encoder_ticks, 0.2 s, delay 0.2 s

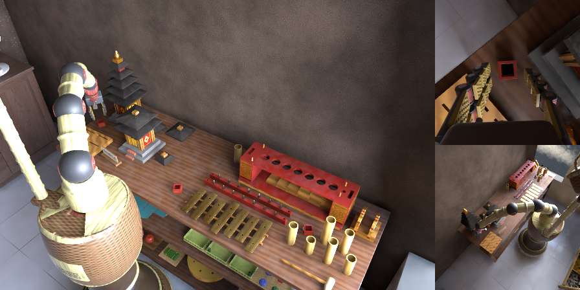R joints -35 52 25 54 4 32 -11, 704 484 93, 21 19 -96, 68 -74 0, 56. Torso joints 244. Base. Camera -657 -854 1422, 68 29 -67, 37 -93 -2
1651,2640,2327,2666,2093,2416,1927,56,244,0,0,2048

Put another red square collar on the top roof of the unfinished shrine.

1651,2652,2328,2657,2098,2404,1917,56,244,0,0,2048
